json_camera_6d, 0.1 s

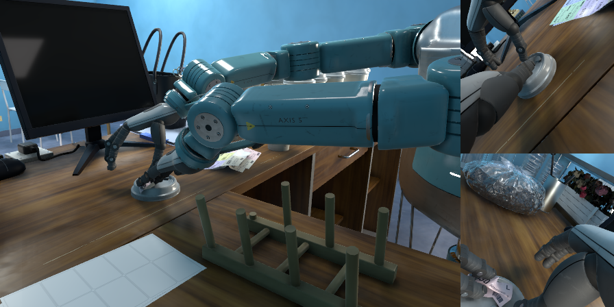R -185 27 699, -16 99 6, -97 -15 -18, 62, tips 15 19 125, 21 96 126, 4 96 125. L -87 99 601, -6 93 35, 71 29 -64, 28, tips 55 -104 75, 26 -141 100, 5 -154 102. Camera 1242, 0 -95 -30
{"right": {"position": [-0.185, 0.027, 0.699], "rotation": [0.172, 0.086, -0.981, -0.972, -0.147, -0.183], "gripper": 0.062, "thumb": [0.015, 0.019, 0.125], "index": [0.021, 0.096, 0.126], "middle": [0.004, 0.096, 0.125]}, "left": {"position": [-0.087, 0.099, 0.601], "rotation": [0.703, -0.215, 0.678, 0.709, 0.285, -0.645], "gripper": 0.028, "thumb": [0.055, -0.104, 0.075], "index": [0.026, -0.141, 0.100], "middle": [0.005, -0.154, 0.102]}}

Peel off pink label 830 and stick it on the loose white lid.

{"right": {"position": [-0.185, 0.032, 0.701], "rotation": [0.172, 0.086, -0.981, -0.972, -0.146, -0.183], "gripper": 0.062, "thumb": [0.015, 0.020, 0.125], "index": [0.021, 0.095, 0.125], "middle": [0.004, 0.096, 0.125]}, "left": {"position": [-0.087, 0.099, 0.601], "rotation": [0.703, -0.214, 0.678, 0.709, 0.283, -0.646], "gripper": 0.027, "thumb": [0.055, -0.104, 0.075], "index": [0.027, -0.144, 0.098], "middle": [0.005, -0.153, 0.102]}}
